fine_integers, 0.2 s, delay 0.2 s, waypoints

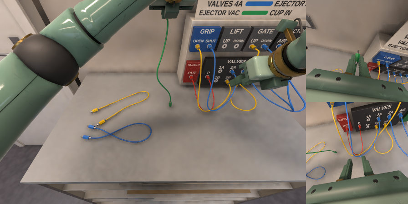R 497 -266 1050, 57 6 -82, 10 -99 0, 28. L 660 -46 1193, 83 1 -56, 1 -100 0, 12. Base. Head 0 46. Camera 183 0 1288, 69 0 -72, 0 -100 0
49667,-26622,104973,-29654,-1478,-9246,2849,66005,-4570,119311,-27721,-63,-14624,1196,0,0,0,-4,8027

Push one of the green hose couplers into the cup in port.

49736,-26647,105025,-29680,-1358,-9309,2849,66016,-4536,118343,-27732,-41,-14616,0,1,6,5,-5,7861
